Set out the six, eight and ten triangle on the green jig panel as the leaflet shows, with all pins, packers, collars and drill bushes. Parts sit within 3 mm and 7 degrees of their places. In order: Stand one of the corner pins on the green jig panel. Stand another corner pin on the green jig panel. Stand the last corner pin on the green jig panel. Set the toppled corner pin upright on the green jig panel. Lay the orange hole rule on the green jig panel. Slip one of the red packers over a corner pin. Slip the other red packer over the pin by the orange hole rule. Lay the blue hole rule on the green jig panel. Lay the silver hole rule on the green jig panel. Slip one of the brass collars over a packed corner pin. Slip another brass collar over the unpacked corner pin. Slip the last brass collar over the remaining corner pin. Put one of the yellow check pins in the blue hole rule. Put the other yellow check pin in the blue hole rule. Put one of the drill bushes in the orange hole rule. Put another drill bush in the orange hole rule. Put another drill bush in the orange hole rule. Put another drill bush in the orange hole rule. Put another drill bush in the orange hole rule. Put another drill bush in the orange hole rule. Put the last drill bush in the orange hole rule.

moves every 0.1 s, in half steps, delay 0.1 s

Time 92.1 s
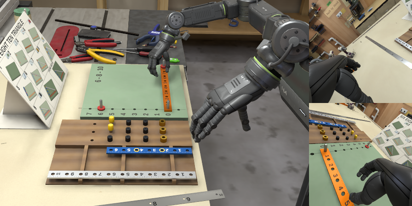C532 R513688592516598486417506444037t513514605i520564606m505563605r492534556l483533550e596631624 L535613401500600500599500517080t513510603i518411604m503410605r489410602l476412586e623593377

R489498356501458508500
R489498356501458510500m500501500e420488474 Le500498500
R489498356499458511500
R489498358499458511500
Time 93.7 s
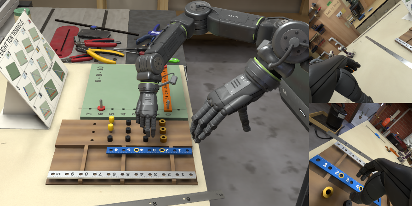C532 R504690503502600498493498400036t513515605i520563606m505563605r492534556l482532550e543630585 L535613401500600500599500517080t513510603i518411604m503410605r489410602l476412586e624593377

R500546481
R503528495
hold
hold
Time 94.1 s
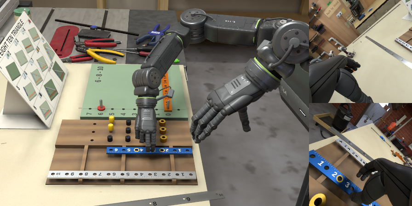C532 R503698495500600498502498400036t513515605i520563606m505563605r492534556l482532550e540634578 L535613400500600500599500517080t513510603i518411604m503410605r489410602l476412586e624593376

hold
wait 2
R501498504
hold
R501498504
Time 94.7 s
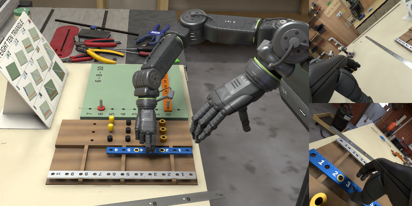C532 R503699495500600498502498400036t513515605i520563606m505563605r492534556l482532550e540634579 L535613401500600500599500517080t513510603i518411604m503410605r489410602l476412586e624593376

hold
hold
R501514502
R501526502
R501532502
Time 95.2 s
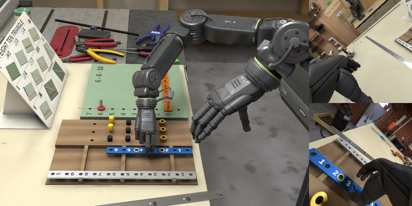C532 R503700496500600498502498400036t513515605i520563606m505563605r492534556l482532550e540634579 L535613401500600500599500517080t513510603i518411604m503410605r489410602l476412586e624593376

R503530501t500504500i500496500m500498501
Rt500506500i500494500m500496501
R503510501i500494500m500495500
Rt500505500i500494500m500494500
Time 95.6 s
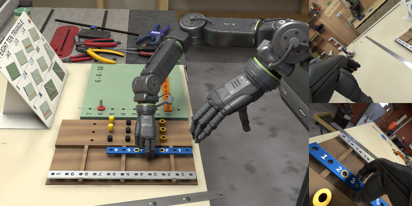C532 R503705496500600498502498400028t513519605i520559606m505561606r492534556l482532550e540637578 L535613401500600500599500517080t513510603i518411604m503410605r489410602l476412586e624593376

Rt500500499i500498500m500494500
Rt500499500m500497500
Rt500509498i500495498m500497498r500500499l500501499
Rt501517496i499492498m500496497r500500497l500500498
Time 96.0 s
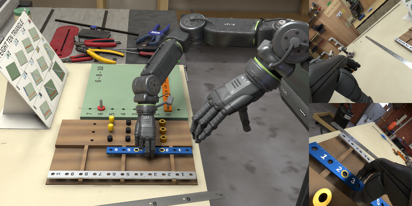C532 R503705496500600498502498400026t513518605i520557606m505556606r492534556l482532550e540638578 L535613401500600500599500517080t513510603i518411604m503410605r489410602l476412586e624593376

R503496501t502522494i499491497m500493497
R503484501i499490497l501500498
R501466504t502519495r500500498l501500498
R498444513m499492497r499500498
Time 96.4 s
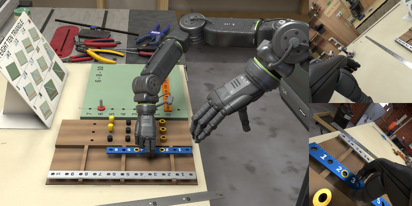C532 R503704496500600498502498400023t513521604i520556605m506557605r492534553l483533548e540637578 L535613401500600500599500517080t513510603i518411604m503410605r489410602l476412586e624593377

R496428527499500503500i498490497r499500498l500500498
R493426549499500504500e518462542
R488434571499500504500r500500498l500500498e526466553
R481450597500500506500e532478559
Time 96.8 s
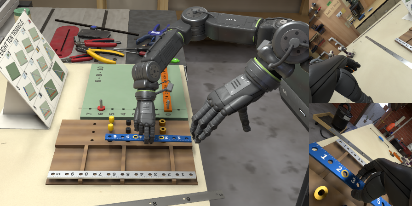C532 R502693501498600497502497400023t513521604i520556605m505557605r491533551l482533546e542633582 L535613401500600500599500517080t513510603i518411604m503410605r489410602l476412586e624593376

R475462616500500506500e541490567
R473478629500498506500r500501498l500501499e545502565
R471488636500498506500e545508561
R471494638500500506500e546506557
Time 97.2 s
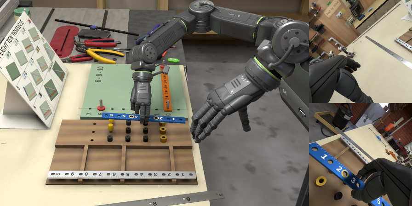C532 R498688516495600497502497400023t513521604i520556605m505557605r492534549l482533544e548630593 L535613401500600500599500517080t513510603i518411604m503410605r489410602l476412586e624593377

R471496638500500506500e541506548
R472496633500500506500r500501499l500501499e533504537
R473496624
R479498602501500504500
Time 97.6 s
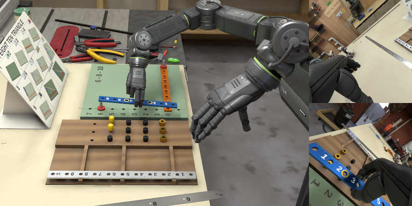C532 R493687541491600496503497400023t513521605i520556605m505557605r492535548l482534543e555631602 L535613401500600500599500517080t513510603i518411604m503410605r489410602l476412586e624593376

R484500575
R493500542
hold
hold
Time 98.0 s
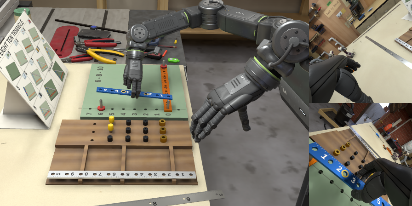C532 R490687553490599497503497400023t513521605i520556605m505557605r492535547l482535543e558632605 L535613401500600500599500517080t513510603i518411604m503410605r489410602l476412586e624593376

hold
R502498499
hold
R502500499
R504506499499502498500
R504512499
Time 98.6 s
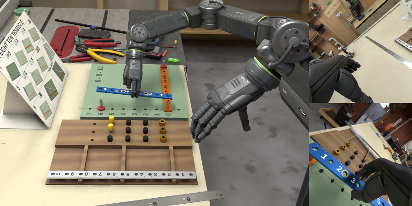C532 R490687553490599497503497400023t513521605i520556605m505557605r492535547l482535543e559632605 L535613401500600500599500517080t513510603i518411604m503410605r489410602l476412586e624593376

R504518499
R504520499
R502522499
R502518499
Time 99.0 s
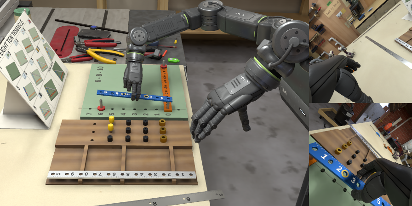C532 R490690553491600497502497400023t513521605i520556605m505557605r492535547l482535543e558633604 L535613401500600500599500517080t513510603i518411604m503410605r489410602l476412586e624593376

R503512501
hold
hold
hold
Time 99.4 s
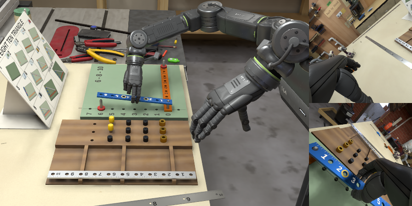C532 R490693553491600497502497400023t513521605i520556605m505557605r492535547l482535543e558634604 L535613401500600500599500517080t513510603i518411604m503410605r489410602l476412586e624593376

hold
hold
R502498499
R503498497
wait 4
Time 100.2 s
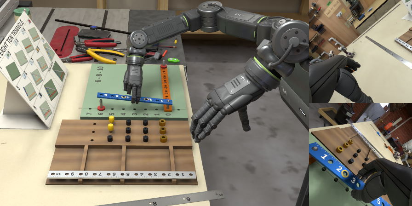C532 R490693553491600497502497400023t513521605i520556605m505557605r492535547l482535543e558634604 L535613401500600500599500517080t513510603i518411604m503410605r489410602l476412586e624593376

R503500501
R500504500
R500508500
R502510499
R502510499
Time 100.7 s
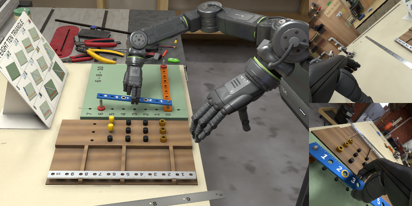C532 R490694553491600497502497400023t513521605i520556605m505557605r492535547l482535543e558635604 L535613401500600500599500517080t513510603i518411604m503410605r489410602l476412586e624593376

R502510499499500498500
R502510499
R502512499501500496500
R503512501501500496500
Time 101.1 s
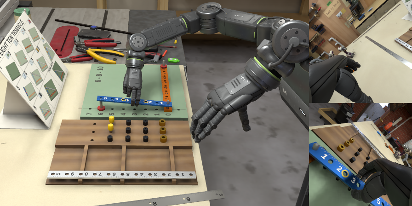C532 R490696553492600497502497400023t513521605i520556605m505557605r492535547l482535543e557635603 L535613401500600500599500517080t513510603i518411604m503410605r489410602l476412586e624593376

R503512501500500494500
R503510501500500494500
R500510500500500494500
R500512500500500494500
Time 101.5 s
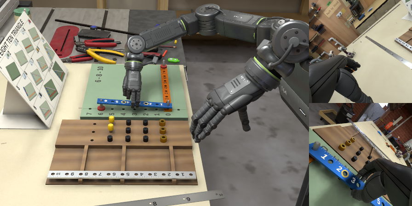C532 R490698553495600497502497400023t513521605i520556605m505557605r492535547l482535543e556637602 L535613401500600500599500517080t513510603i518411604m503410605r489410602l476412586e624593376

R500512500500500494500
R502512499500500494500
R502512499500500494500
R502510499
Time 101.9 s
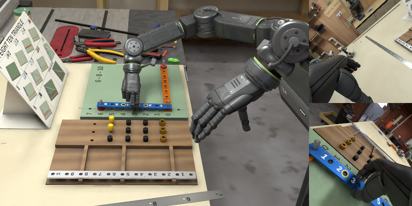C532 R490700553499600497502497400023t513521605i520556605m505557605r492535547l482535543e555638600 L535613401500600500599500517080t513510603i518411604m503410605r489410602l476412586e624593376

R502506499501500496500
R503500501e494494494
hold
hold
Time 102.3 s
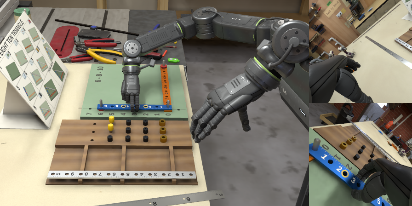C532 R490702553501600497502497400023t513521604i520556605m505557605r492535547l482535543e554638599 L535613401500600500599500517080t513510603i518411604m503410605r489410602l476412586e624593376

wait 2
Rt501514496i499492498m500494498r500501500
R502500499t500505499i500497499m500498499
Rt500499500i500501500m500501500r500499500
Rt500499500r500499500
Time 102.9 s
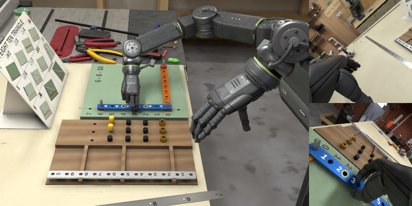C532 R490702553501600497502497400024t513520605i520556605m505557605r492536547l482535543e553638599 L535613401500600500599500517080t513510603i518411604m503410605r489410602l476412586e624593377

Rt500498500i500502500m500502500
R503494501t500498500i500502500m500502500
R502476499t500494500i500506500m500506500r500500501l500500501
R503456495t500495500m500505500l501498502
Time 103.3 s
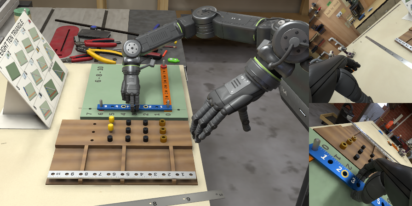C532 R490702553501600497502497400027t512519605i520558606m505559605r492535547l482535543e553638599 L535613401500600500599500517080t513510603i518411604m503410605r489410602l476412586e624593377

R501438479t500497500r500499505l500499504
R502432455r500499504l500499503
R502442422
R502460392r500500502l500500501e469478464
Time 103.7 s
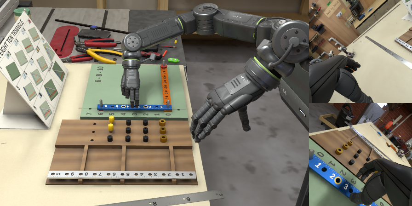C532 R490695551501600497502497400037t512514605i520564606m505564605r492534550l482533546e554635599 L535613401500600500599500517080t513510603i518411604m503410605r489410602l476412586e624593377

R501478369501500502500l500500501
R504490358t500501500r500500502
R504496351r500500503l501500503
R504496351e450498419
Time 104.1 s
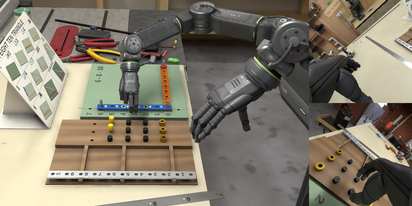C532 R489689531501600498502498400037t512514605i520564606m505564605r492534553l482533548e548632593 L534613401500600500599500517080t513510603i518411604m503410605r489410602l476412586e624593376

R504498351e452494411
R503498354
R503498354499500503500
R503498354
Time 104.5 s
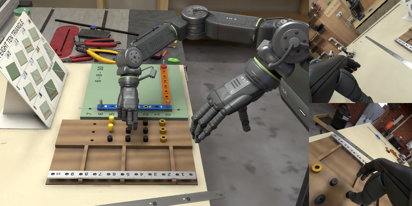C532 R490688509501600498502498400037t512515605i520564606m505564605r492534556l482533550e540631579 L535613401500600500599500517080t513510603i518411604m503410605r489410602l476412586e624593376

R503502354e470502383
R504508358
R504524377
R503542400
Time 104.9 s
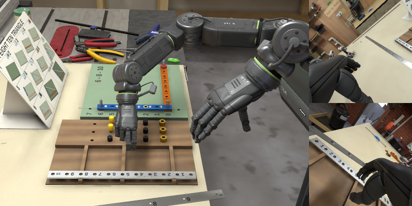C532 R490689482501600498502498400037t512515605i520564606m505564605r492534556l482533550e535631561 L535613401500600500599500517080t513510603i518411604m503410605r489410602l476412586e624593376

R502554436
R501556466
R503540489
hold
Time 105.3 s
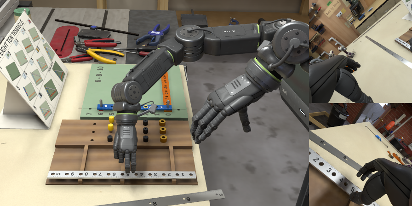C532 R490695469501600498502498400037t512515605i520564606m505564605r492534556l482533550e534637548 L535613400500600500599500517080t513510603i518411604m503410605r489410602l476412586e624593376

hold
hold
hold
hold
hold
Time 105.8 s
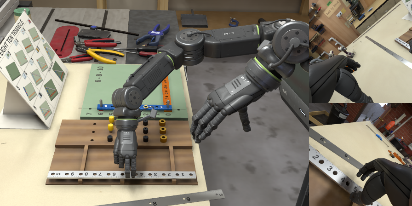C532 R490699468500600497502497400037t512515605i520564606m505564605r492534556l482533550e534639547 L535613400500600500599500517080t513510603i518411604m503410605r489410602l476412586e624593376

R502500506
hold
hold
R501498504
hold
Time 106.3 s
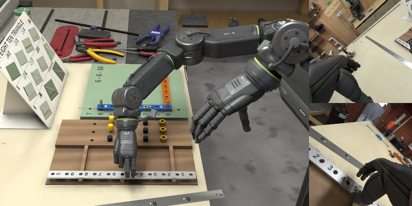C532 R490699468500600497502497400037t512515605i520564606m505564605r492534556l482533550e535639547 L535613400500600500599500517080t513510603i518411604m503410605r489410602l476412586e624593376

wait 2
R503510501
R503524501500498500500
R503530503
R503528503t500503500i500496500m500497500
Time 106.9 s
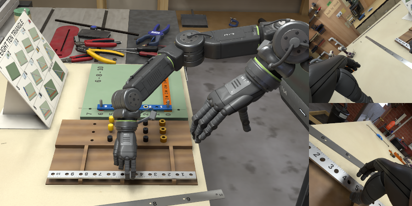C532 R490702468500600497502497400037t512515605i520564606m505564605r492534556l482533550e535640546 L535613401500600500599500517080t513510603i518411604m503410605r489410602l476412586e624593376

R503518503t500505500i500494500m500495500
Rt500505500i500494500
Rt500505500i500494500m500495500
Rt500504500i500494500m500495500
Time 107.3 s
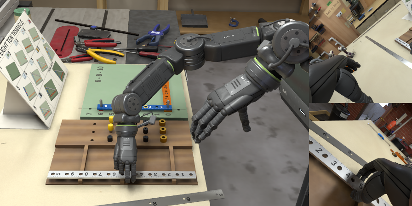C532 R490705468500600497503497400027t513519605i520559606m505560605r492534556l482533550e535642546 L535613400500600500599500517080t513510603i518411604m503410605r489410602l476412586e624593376

Rt500499500i500499500m500495500
R505498503t500503499i500497499m500499499
R513498502t501509498i499496499m500499499r500500499l500500499e500490506
R524498503t501514497i499494498m500497498r500500497l500500498
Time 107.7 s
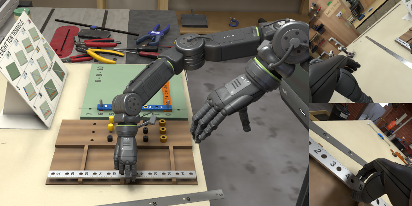C532 R490705468500600498503498400025t512519605i520556606m505557605r492534556l482533550e535642546 L535613400500600500599500517080t513510603i518411604m503410605r489410602l476412586e624593376

R533498504t501514496i499493498m500496498
R535498505t501510498i499495499m500496499r500500499
R528498503t501503500i500498500m500499500r500500501l500500501
Rt500499500i500501500m500501500r500500502
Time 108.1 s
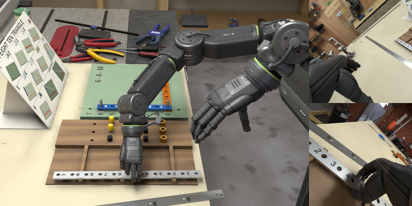C532 R494705469500600498503498400024t512521604i520557606m505557605r492534553l482533548e535640549 L535613400500600500599500517080t513510603i518411604m503410605r489410602l476412586e624593376

R507498502500500500500t500498500i500501500m500501500
R501498502t500498500i500502500m500502500
R490498501t500497500i500503500m500503500
R479498501t500495500i500506500m500505500
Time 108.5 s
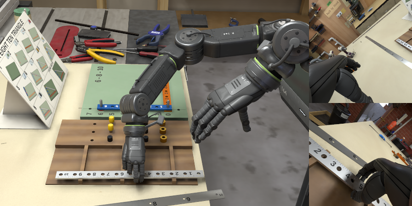C532 R495705469500600498503498400028t512518605i520559606m505559605r492534555l482533549e535640550 L535613400500600500599500517080t513510603i518411604m503410605r489410602l476412586e624593376

R471498501t500497500
R471498501
R478498503t501500500
Rl500500501
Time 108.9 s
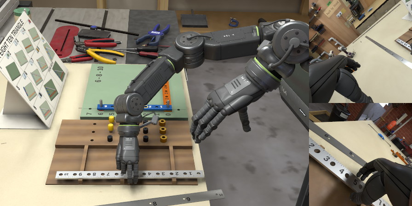C532 R491705468500600498503498400037t512515605i520564606m505564605r492534555l482533549e535641547 L535613400500600500599500517080t513510603i518411604m503410605r489410602l476412586e624593376

hold
hold
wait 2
R501500504500498500500t500503500i500496499m500497500
Rt500505500i500493499m500495500
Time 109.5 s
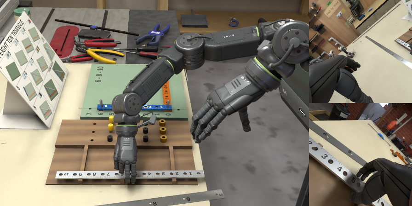C532 R490705469500600498503498400037t513515604i520564606m505564605r492534555l482533550e535642546 L535613400500600500599500517080t513510603i518411604m503410605r489410602l476412586e624593376

Rt500505500i500494500
Rt500505500i500496500m500495500
Rt500504500i500501500m500495500
Rt500499500m500495500
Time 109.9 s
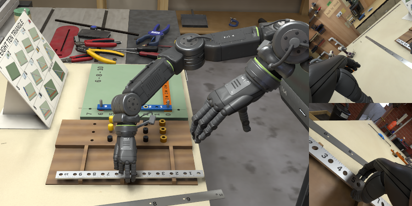C532 R490705469500600498503498400026t513519605i520558605m505558605r492534555l482533550e535642545 L535613400500600500599500517080t513510603i518411604m503410605r489410602l476412586e624593376

Rt500506499i499496500m500498499l500500499
Rt501513497i499492499m500495498r500500498l500500498
R503496501t502520495i499490498m500493497
R503482503t501518495r500500497l501500498
R503464503t501519494i499490497m499491496l501500498
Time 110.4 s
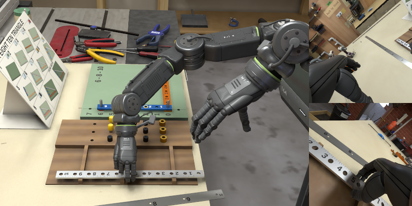C532 R490705469500600498504498400023t513521604i520557605m505557605r492534554l482533549e535642545 L535613401500600500599500517080t513510603i518411604m503410605r489410602l476412586e624593376

R502442512500508500500r500500498
R501426523501516502500r500500498l500500498e495446542
R501422542501528502500e494430559
R502428556501538502500m500491497r500500498l500500498
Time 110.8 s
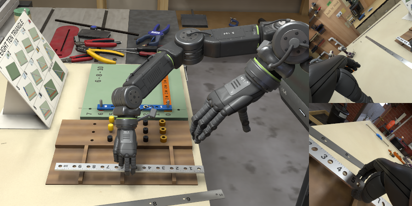C532 R489698470500600498500498400023t512521604i520556605m505557605r492534551l483533547e534637549 L535613400500600500599500517080t513510603i518411604m503410605r489410602l476412586e624593376

R503442573500544500500
R503456581500546500500r499500498l500501498
R503470587502548499500
R502478590502548499500e524434568
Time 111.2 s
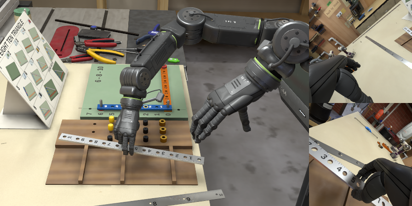C532 R489688480498600499478498403023t512521604i520556605m505557605r492534549l482534545e535625562 L535613401500600500599500517080t513510603i518411604m503410605r489410602l476412586e624594377

R503486592502548499500t502518495r500501499l500501499e526436559
R503490594502548499500e528448558
R503496594502548499500e529472562
R501498594503548501500e531492568
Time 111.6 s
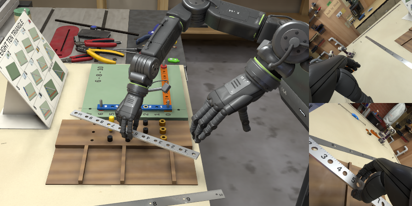C532 R489685493498600500455499411023t512521604i520556605m505557605r492534548l482535543e539615573 L535613401500600500599500517080t513510603i518411604m503410605r489410602l476412586e624593376

R501498592503548501500r500501499e531506568
R501498592503548501500e530516566
R501498592503548501500
R503498592501548502500
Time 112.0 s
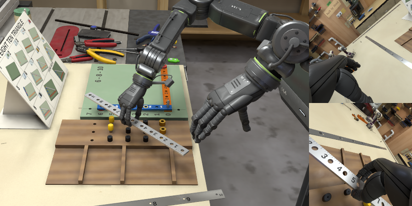C532 R489685510498600502430500428023t513521604i520556605m505557605r492535547l482535543e545614585 L535613401500600500599500517080t513510603i518411604m503410605r489410602l476412586e624593377

R501496592501548502500
R503496592503548501500
R501498592502548499500
R501498592502548499500
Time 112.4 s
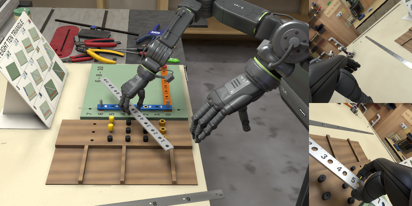C532 R489685525497600503413499450023t513521604i520556605m505557605r492535547l482535543e551616595 L535613401500600500599500517080t513510603i518411604m503410605r489410602l476412586e624593376

R501498592503548501500
R501498592503548501500e533504536
R503498592503548501500e532508534
R503498592503548501500e528514529
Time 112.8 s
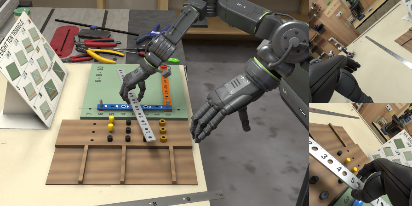C532 R489685540498600504403499475023t513521604i520556605m505557605r492535547l482535543e557618602 L535613401500600500599500517080t513510603i518411604m503410605r489410602l476412586e624593376

R503498592503548501500e528520529
R501498592504548501500
R501498592504548501500
R501498592503548501500
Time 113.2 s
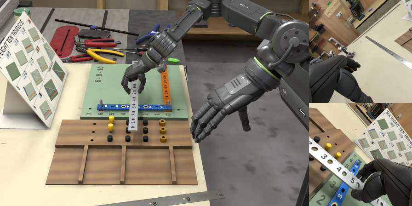C532 R489685555499600506400499502023t513521604i520556605m505557605r492535547l482535543e562620607 L535613401500600500599500517080t513510603i518411604m503410605r489410602l476412586e624593377

R500498590503548501500
R500498590503548501500
R501496592503548501500
R503496592503546501500
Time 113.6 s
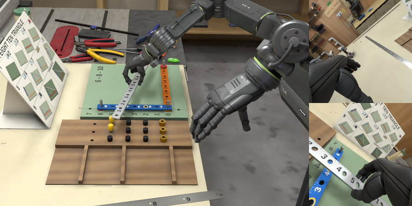C532 R489685571501600507404498529023t513521604i520556605m505557605r492535547l482535543e566622610 L535613401500600500599500517080t513510603i518411604m503410605r489410602l476412586e624593377

R503496592503542501500e513498508
R501498588502536499500e511500507
R501502575502526499500
R500506559502516499500
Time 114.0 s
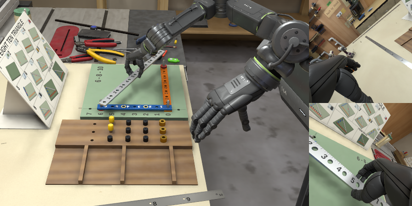C532 R489685586502600507414498552023t513521604i520556605m505557605r492535547l482535543e569623613 L535613401500600500599500517080t513510603i518411604m503410605r489410602l476412586e624593377

R502506537
hold
hold
hold
